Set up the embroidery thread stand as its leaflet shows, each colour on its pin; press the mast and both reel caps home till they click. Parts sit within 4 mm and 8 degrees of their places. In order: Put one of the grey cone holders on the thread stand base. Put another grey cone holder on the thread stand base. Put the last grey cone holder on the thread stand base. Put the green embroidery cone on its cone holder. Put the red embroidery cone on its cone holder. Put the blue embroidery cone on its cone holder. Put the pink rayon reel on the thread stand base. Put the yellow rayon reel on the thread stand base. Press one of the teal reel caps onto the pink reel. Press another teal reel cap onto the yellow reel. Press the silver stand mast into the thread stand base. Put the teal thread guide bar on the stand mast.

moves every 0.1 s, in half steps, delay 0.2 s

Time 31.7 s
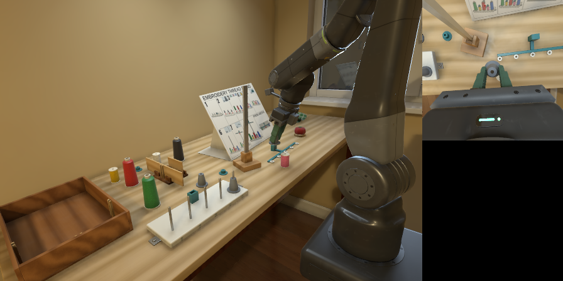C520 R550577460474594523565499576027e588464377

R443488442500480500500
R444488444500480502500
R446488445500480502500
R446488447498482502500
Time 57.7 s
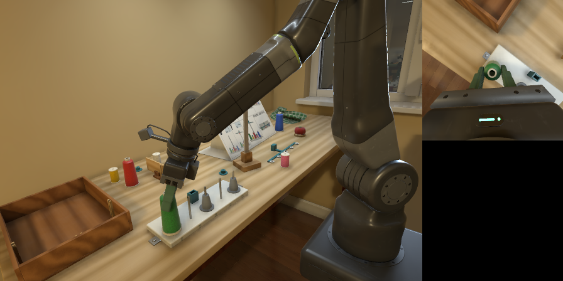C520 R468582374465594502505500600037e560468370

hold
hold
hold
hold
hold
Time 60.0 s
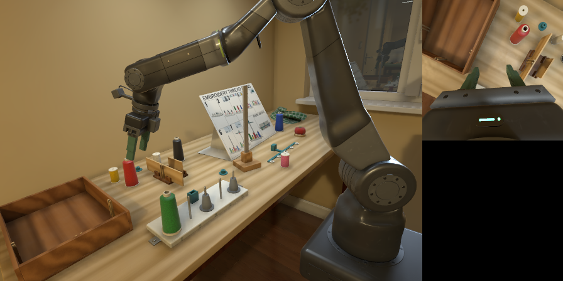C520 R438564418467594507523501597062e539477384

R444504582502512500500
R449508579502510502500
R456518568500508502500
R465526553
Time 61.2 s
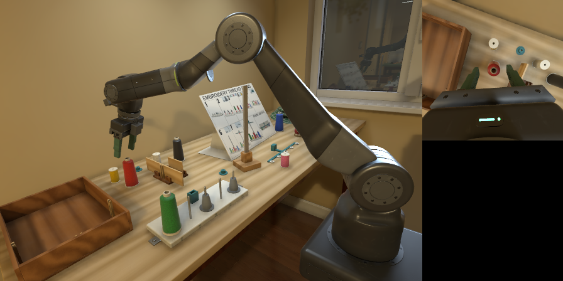C520 R420574443468594512534500594062e518493396

hold
R504498499
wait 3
R504506501
R506516499
R506534499500502502500
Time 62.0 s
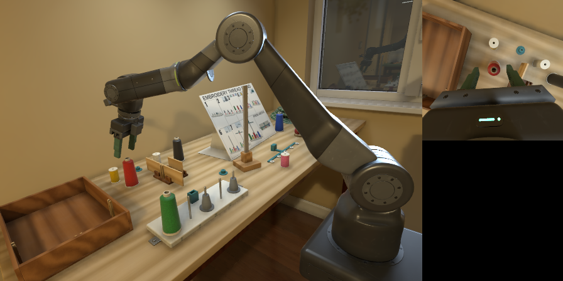C520 R420574443468594512534500594062e518493396

R506546501
R504544501
R502534500
R502520498
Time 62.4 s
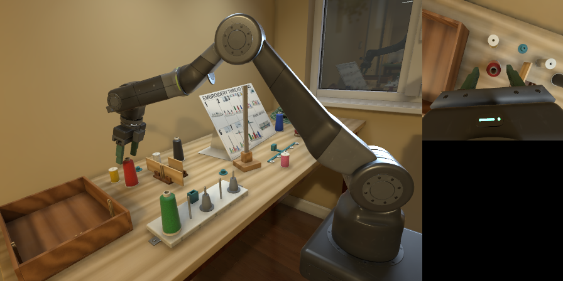C520 R421583443468594512535500594062e517495397

R504512499
hold
R502500500
R502498500500500500460
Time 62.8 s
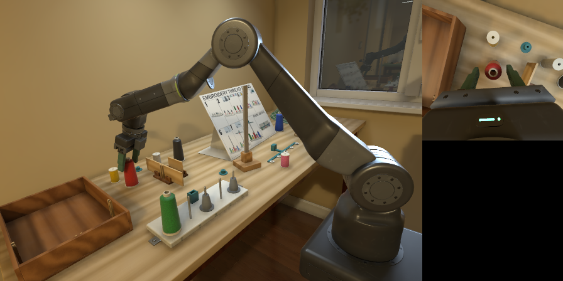C520 R421587443467594512535500594062e516495397

R502498500500500500460
R502498500500500500460
R502498500500500500460
R504498501500500500463
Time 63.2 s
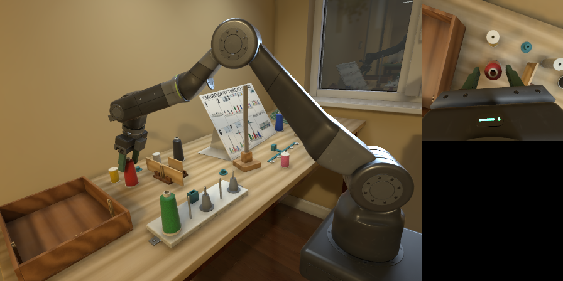C520 R421587443467594512535500594037e516496397

hold
hold
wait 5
R502488498
R505476497
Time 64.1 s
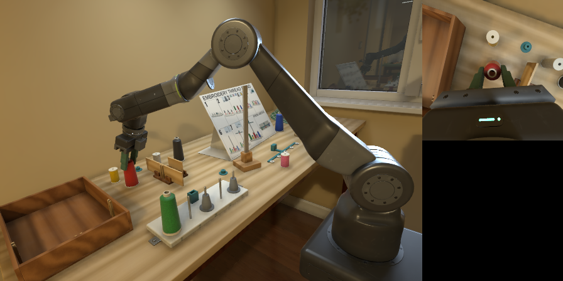C520 R421587443468594512535500594037e516496397

R516460490
R532450479
R552448466500498500500
R566454456500496500500
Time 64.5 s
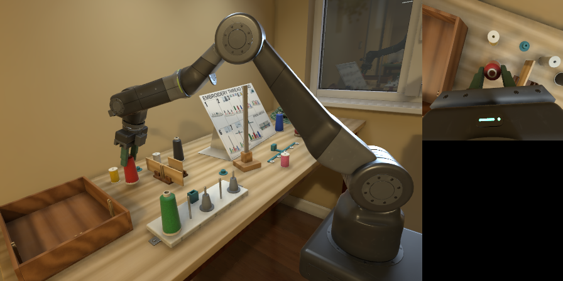C520 R424580441467594512535500594037e520491395

R573460451
R575466448498496500500
R579470448
R579470448500496500500
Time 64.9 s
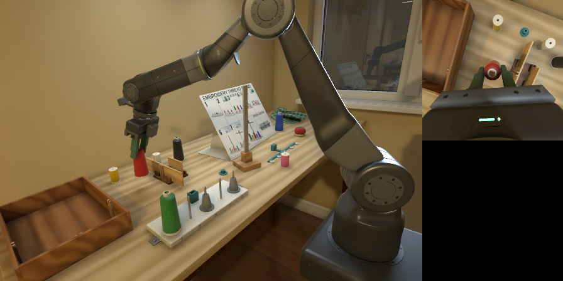C520 R439571431467594511532500595037e536479388

R580470444500496500500
R580472444498496500500
R580472446498496500500
R580472446500496498500
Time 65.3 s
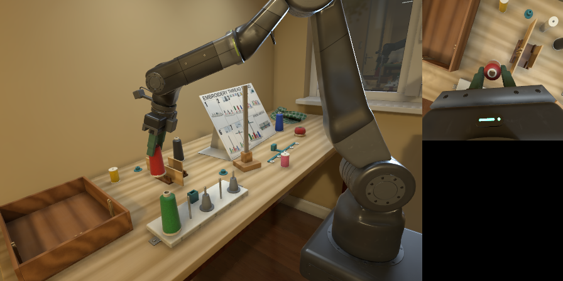C520 R456566419466594510530501595037e554471382

R580474446500496498500
R580476446500496500500
R580480446
R578484446498498500500
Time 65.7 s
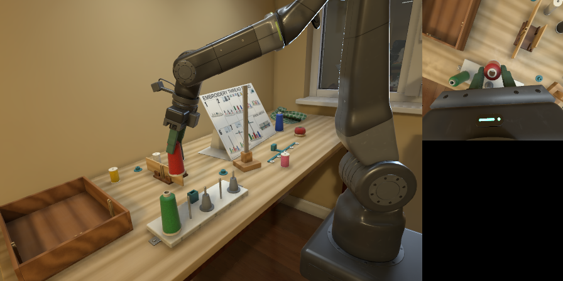C520 R473560407466594509527500596037e573466377

R566498454498496500500
R553510464
R530518479
R514520490
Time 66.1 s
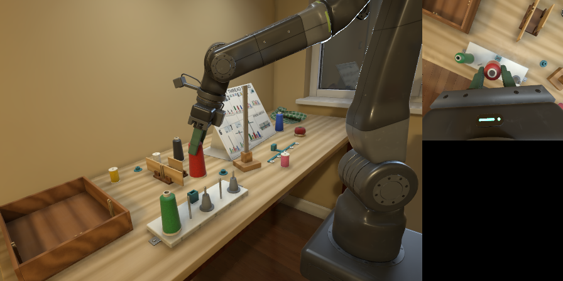C520 R488559397466594508525501597037e589464375

R504516499
R502510500
R500504502
hold
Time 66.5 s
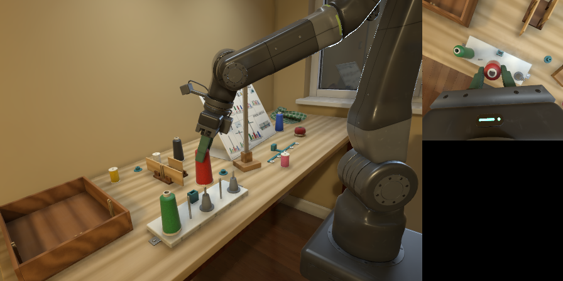C520 R490563396466594508525501597037e589464375

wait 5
R500500500
hold
hold
R500500502
hold
R500500500
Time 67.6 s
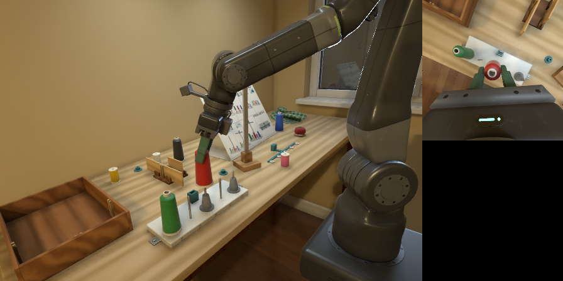C520 R489563396466594508525501597037e589464375

R502506500
R502512502
R502520502
R502524500500500498500
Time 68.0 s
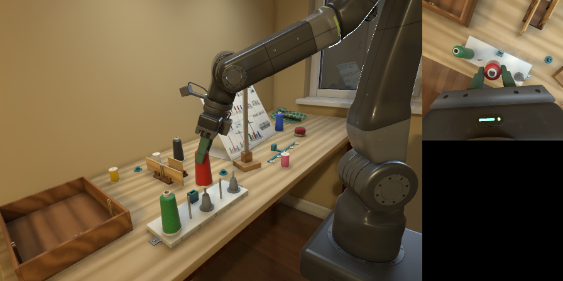C520 R489564396466594508525501597037e588464375

R500528500
R500530500
R502532500
R502534500
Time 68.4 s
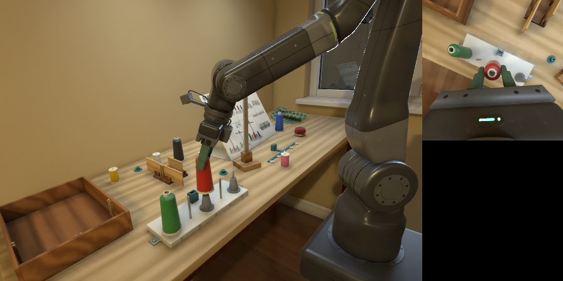C520 R489570396467594508525501597037e584465375

R500536500
R500536500
R502530500
R502522500
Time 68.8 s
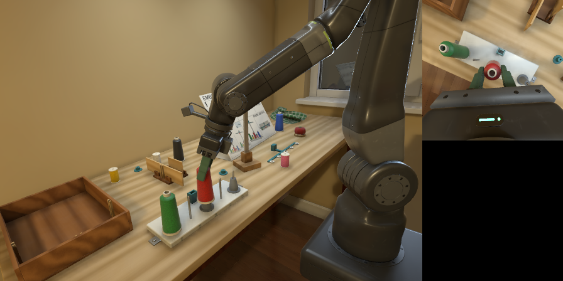C520 R489578396467594508525501597037e578465375

R502512500
hold
hold
R502500502500500500510
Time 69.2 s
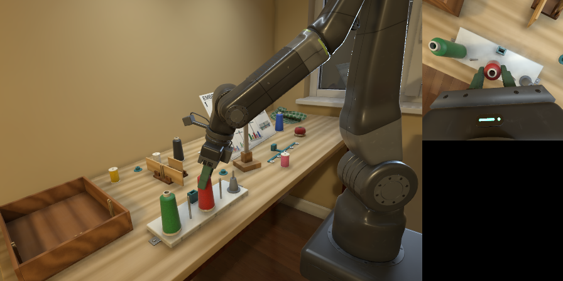C520 R489582396467594508525501597037e576465375

hold
R500500500
R500500500
hold
hold
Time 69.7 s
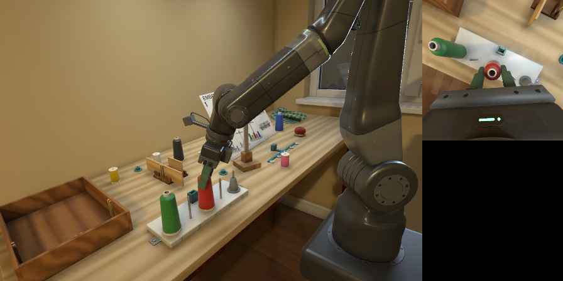C520 R489582396467594508525501597045e575465375

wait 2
R502482500
R502462500
R504444503
R509438508500502500500
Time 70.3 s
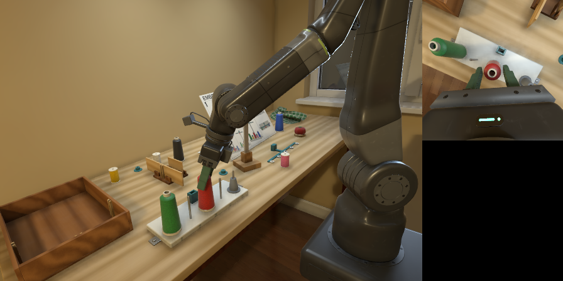C520 R489580396467594508525501597047e579465375

R532446528500506500500
R555460548500510502515
R569474562500512502500
R574484565500514500500
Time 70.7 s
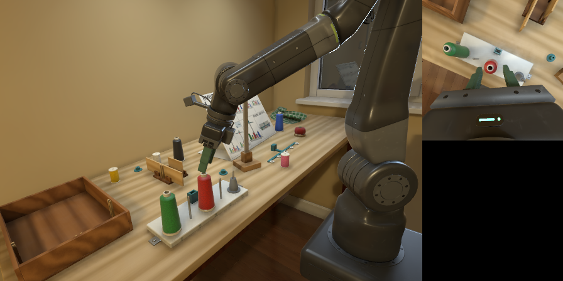C520 R494568400467594509528501596047e592465375

R572494565502514498500
R569498562502514498500
R564500557500512500500
R560500554500512500500
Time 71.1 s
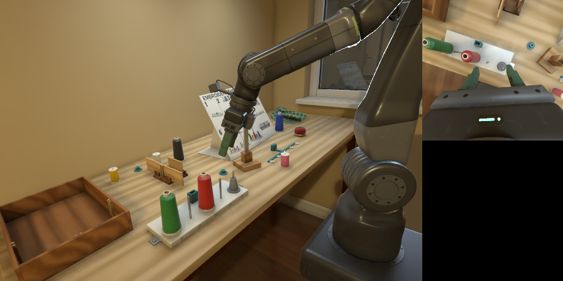C520 R510565414467594512537501593062e603465372

R558500552502514500500
R557502550502514498500
R555502548500512498500
R551500547500512498500
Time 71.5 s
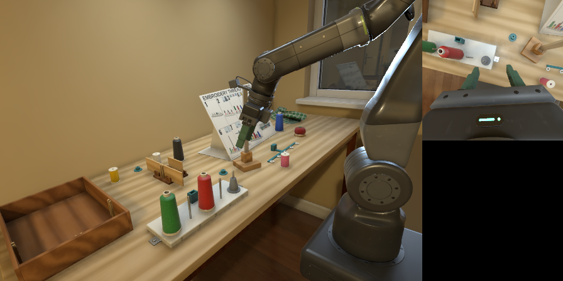C520 R523565426467593515546501589062e606466366

R549500547502512500500
R547500546502512500500
R547500546502514500500
R547500548500514498500
